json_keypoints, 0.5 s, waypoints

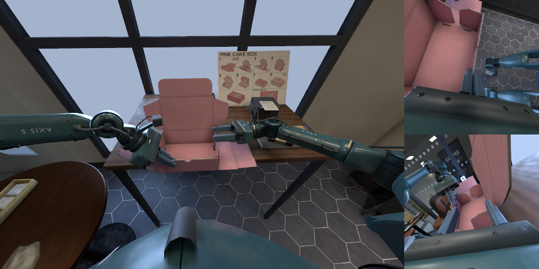R 481 -99 928, 6 99 -9, 96 -8 -28, 62. L 388 62 899, -3 -61 -79, -100 5 0, 3. Base. Head -6 42. Camera 111 -9 1262, 74 -8 -67, -11 -99 0
{"right": {"points": [473.9, -218.8, 938.6, 441.8, -96.1, 939.2, 519.9, -102.8, 916.3]}, "left": {"points": [392.0, 135.2, 993.6, 376.7, 62.3, 898.9, 399.5, 61.2, 898.8]}, "base": [0.0, 0.0, 0.000], "head": [-0.106, 0.732]}

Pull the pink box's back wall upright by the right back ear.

{"right": {"points": [447.9, -214.6, 917.6, 412.4, -93.3, 905.9, 494.7, -97.3, 905.5]}, "left": {"points": [392.8, 134.3, 993.3, 378.8, 61.2, 898.6, 398.8, 60.3, 898.5]}, "base": [0.0, 0.1, 0.000]}
